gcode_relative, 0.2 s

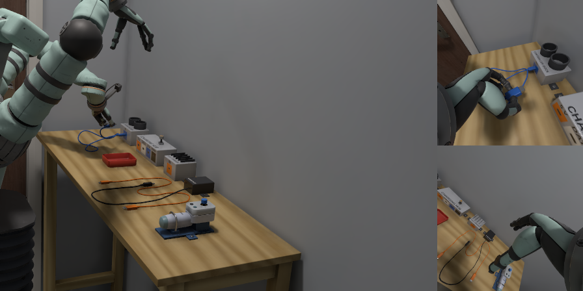R 456 -100 428, 0 0 -100, 100 0 0, 81, tips 13 -10 103, 18 89 104, 3 90 105. L 547 300 88, 56 -8 -82, 21 -95 24, 6, tips 15 -25 90, 16 -50 92, 5 -38 52. Base. Camera -113 -1581 614, 49 83 -27, 87 -49 9

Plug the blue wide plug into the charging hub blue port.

T2 G91 G1 X8.0 Y-26.6 Z-2.2 A8.7 B4.3 C-10.0 S0.0
